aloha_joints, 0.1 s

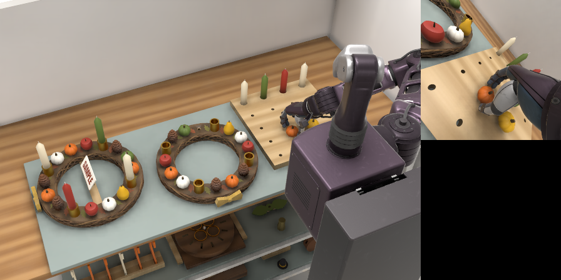R joints 89 56 -120 123 -149 50 -101, 456 -158 918, 0 0 -100, 97 26 0, 43, tips 12 11 104, 20 67 105, 5 67 105, -8 34 55, -18 32 50. Torso joints 723. Base. Camera -514 516 2074, 64 -27 -72, -40 -92 -1
[1.558, 0.979, -2.099, 2.141, -2.604, 0.865, -1.767, 0.54, 0.012, 0.011, 0.104, 0.020, 0.067, 0.105, 0.005, 0.067, 0.105, -0.008, 0.034, 0.055, -0.018, 0.032, 0.050, 0.723, 0.000, 0.000, 0.000]

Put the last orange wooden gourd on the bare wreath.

[1.543, 0.974, -2.097, 2.132, -2.622, 0.861, -1.756, 0.54, 0.012, 0.011, 0.104, 0.020, 0.068, 0.105, 0.005, 0.068, 0.105, -0.008, 0.034, 0.055, -0.018, 0.032, 0.050, 0.722, 0.000, 0.000, 0.000]
